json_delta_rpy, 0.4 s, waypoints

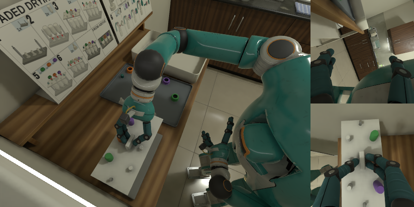R 514 -59 185, 26 42 -87, 87 -49 2, 15, tips 0 -16 145, 12 16 146, -12 16 146. L 159 -140 45, -31 -94 -12, -40 1 92, 126, tips 0 75 145, 12 -74 147, -12 -74 147. Base. Camera 472 116 630, -8 -56 -82, -100 8 4

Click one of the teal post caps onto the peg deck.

{"right": {"position": {"x": -0.3, "y": -1.0, "z": 12.0}, "rotation": {"roll": 0.2, "pitch": 0.2, "yaw": -0.2}, "grip": 0.13, "thumb": {"thumb_x": 0.0, "thumb_y": -0.9, "thumb_z": -0.1}, "index": {"index_x": 0.0, "index_y": -0.2, "index_z": -0.4}, "middle": {"middle_x": 0.0, "middle_y": -0.2, "middle_z": 0.3}}}
